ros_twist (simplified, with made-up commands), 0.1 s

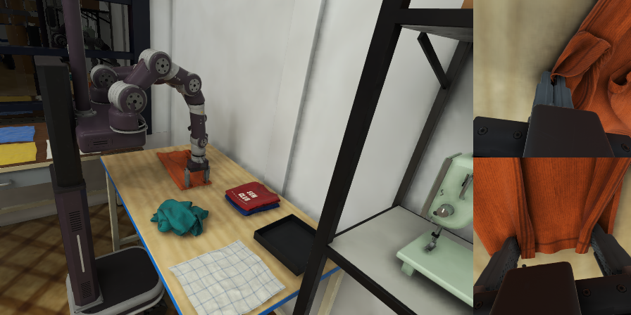R 384 -137 17, 0 0 -100, 100 0 0, 94. L 548 161 25, 1 0 -100, -100 0 -1, 5. Base. Camera -194 -1191 711, 55 72 -41, 82 -56 11

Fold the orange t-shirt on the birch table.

right_twist: {linear: {x: 0.000, y: 0.000, z: 0.000}, angular: {x: 0.00, y: 0.00, z: 0.00}}
right_gripper: {position: 0.094}
left_twist: {linear: {x: 0.000, y: 0.000, z: 0.000}, angular: {x: 0.00, y: 0.00, z: 0.00}}
left_gripper: {position: 0.016}
cmd_vel: {linear: {x: 0.000, y: 0.000}, angular: {z: 0.00}}
